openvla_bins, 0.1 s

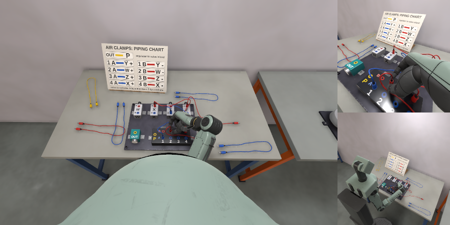R 17 88 825, -48 59 65, -25 -80 55, 12, tips 20 34 149, 20 78 150, 8 52 88, -13 49 79. Base. Head 0 56. Camera 810, 0 -56 -83

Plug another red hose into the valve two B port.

130 124 123 128 128 128 27 128 129 128 128 128 128 127 128 129 128 128 128 128 128 128 128 128
